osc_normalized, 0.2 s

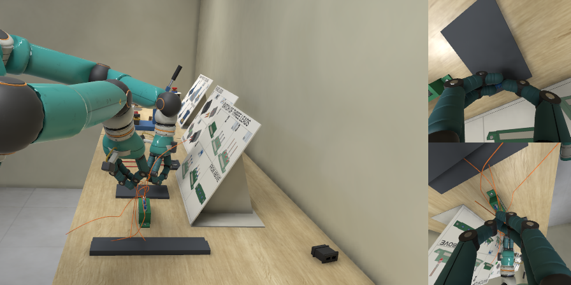R 441 -86 123, 21 48 -86, -92 39 0, 0, tips 0 -2 146, 12 1 147, -12 3 147. L 519 165 32, -8 -2 -100, 56 83 -6, 2, tips 0 12 130, 12 -3 129, -12 -12 131. Base. Camera 421 -1020 435, 21 95 -22, 98 -19 9

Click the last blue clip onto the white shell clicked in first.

[0.003, -0.009, -0.001, -0.001, -0.001, 0.008, 1.00, 0.000, 0.000, 0.000, 0.000, 0.000, 0.000, 0.000, 0.000, 0.000, 0.000, 0.000, 0.000, 0.000, 0.000, 0.000, 1.00, 0.000, 0.000, 0.000, 0.000, 0.000, 0.000, 0.000, 0.000, 0.000, 0.000, 0.000, 0.000]
